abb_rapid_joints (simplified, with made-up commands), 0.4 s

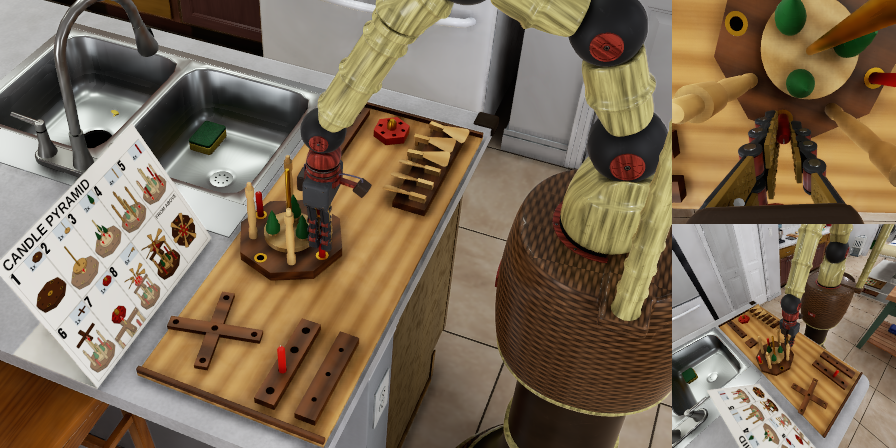R joints -7 19 41 92 -1 26 7, 554 59 86, 2 -1 -100, 1 -100 1, 12. Torso joints 424. Base. Camera 94 1247 1385, 24 -67 -70, -94 -34 0
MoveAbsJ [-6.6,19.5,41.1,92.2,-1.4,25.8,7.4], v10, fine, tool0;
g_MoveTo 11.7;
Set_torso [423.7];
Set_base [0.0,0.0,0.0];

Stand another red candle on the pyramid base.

MoveAbsJ [-6.6,19.5,41.1,92.3,-1.5,25.7,7.5], v10, fine, tool0;
g_MoveTo 24.9;
